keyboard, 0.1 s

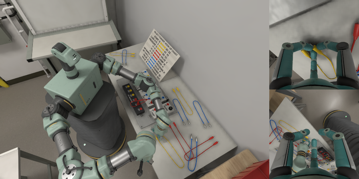R 43 812 149, 0 100 0, -74 0 68, 29, tips 0 -23 147, 19 11 147, -19 11 147. L 176 1051 340, 0 100 0, 80 0 60, 10, tips 0 16 132, 10 -7 130, -9 -6 130. Base. Camera 1044, 0 82 57, 100 0 0

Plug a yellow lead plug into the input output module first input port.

R> d2 f1 i1 e1 L> d1 r11 s1 x10 index 0 0 1
